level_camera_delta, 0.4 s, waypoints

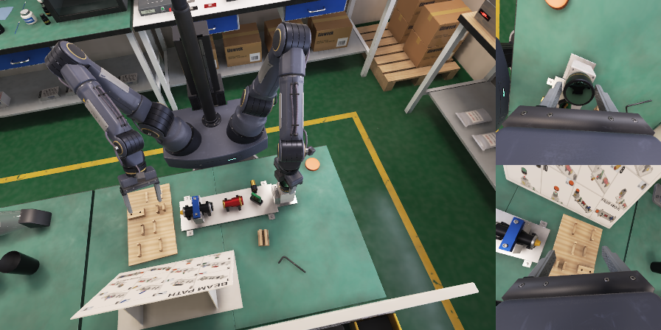R -408 874 359, 0 84 -55, -78 -34 -52, 90. L 83 925 446, 0 100 0, 47 1 -88, 63. Base. Camera 1049, -5 87 49, 100 6 0

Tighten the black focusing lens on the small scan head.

L500499500500416499460 B500500500
